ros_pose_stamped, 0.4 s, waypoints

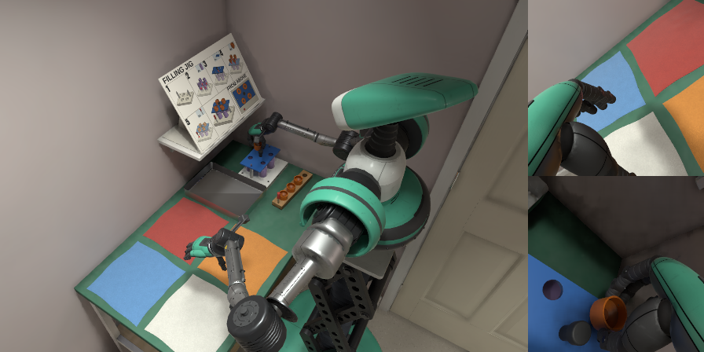R 595 -381 121, -3 -21 -98, 99 -11 0, 33, tips 15 21 124, 24 69 126, 6 69 125, -10 43 56, -22 42 51. L 378 277 204, 0 0 -100, -100 0 0, 96, tips 15 12 123, 21 -106 124, 4 -106 125, -13 -107 122, -28 -104 102. Base. Camera -124 797 1273, 36 -62 -70, -86 -51 1
right_pose: {position: {x: 0.5947, y: -0.3809, z: 0.1212}, orientation: {x: 0.742, y: 0.662, z: -0.081, w: 0.070}}
right_gripper: {position: 0.0331}
right_thumb: {thumb_x: 0.0151, thumb_y: 0.0210, thumb_z: 0.1241}
right_index: {index_x: 0.0245, index_y: 0.0694, index_z: 0.1255}
right_middle: {middle_x: 0.0062, middle_y: 0.0689, middle_z: 0.1250}
right_ring: {ring_x: -0.0101, ring_y: 0.0432, ring_z: 0.0557}
right_little: {little_x: -0.0218, little_y: 0.0415, little_z: 0.0512}
left_pose: {position: {x: 0.3783, y: 0.2769, z: 0.2037}, orientation: {x: 0.707, y: -0.707, z: 0.000, w: 0.003}}
left_gripper: {position: 0.0960}
left_thumb: {thumb_x: 0.0150, thumb_y: 0.0120, thumb_z: 0.1231}
left_index: {index_x: 0.0211, index_y: -0.1056, index_z: 0.1242}
left_middle: {middle_x: 0.0040, middle_y: -0.1062, middle_z: 0.1253}
left_ring: {ring_x: -0.0126, ring_y: -0.1069, ring_z: 0.1215}
left_little: {little_x: -0.0281, little_y: -0.1044, little_z: 0.1022}
base: {forward: 0.0000, left: 0.0000, turn_left: 0.000}

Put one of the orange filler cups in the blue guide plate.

right_pose: {position: {x: 0.5949, y: -0.3809, z: 0.1131}, orientation: {x: 0.742, y: 0.662, z: -0.081, w: 0.070}}
right_gripper: {position: 0.0183}
right_thumb: {thumb_x: 0.0159, thumb_y: 0.0340, thumb_z: 0.1215}
right_index: {index_x: 0.0237, index_y: 0.0624, index_z: 0.1242}
right_middle: {middle_x: 0.0061, middle_y: 0.0631, middle_z: 0.1232}
right_ring: {ring_x: -0.0102, ring_y: 0.0435, ring_z: 0.0555}
right_little: {little_x: -0.0211, little_y: 0.0406, little_z: 0.0520}
left_pose: {position: {x: 0.3783, y: 0.2768, z: 0.2037}, orientation: {x: 0.707, y: -0.707, z: 0.000, w: 0.003}}
base: {forward: 0.0001, left: -0.0002, turn_left: 0.000}
